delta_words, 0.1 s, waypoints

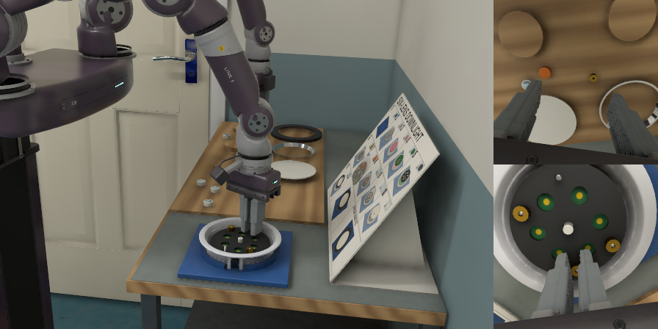R 28 503 968, 0 100 0, -81 0 59, 12. L 40 413 1446, 0 100 -1, 45 1 89, 72. Base. Camera 553, 1 36 93, 100 -4 0

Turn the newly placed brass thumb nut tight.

R left 2 away 2 cw 25 close 6 L near 1 tipaway 0 B500499500
